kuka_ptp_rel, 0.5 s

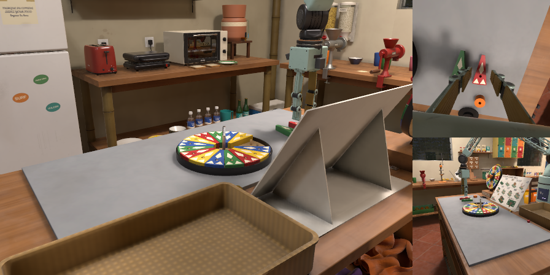R joints 29 55 88 0 37 -33, 797 -426 83, 0 0 -100, 7 -100 0, 62. Torso joints 249. Base. Camera 6 592 431, 76 -55 -34, -59 -81 -1

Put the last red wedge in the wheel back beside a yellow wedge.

PTP_REL {A1 0.02, A2 1.57, A3 -0.11, A4 0.01, A5 -1.46, A6 -0.03}
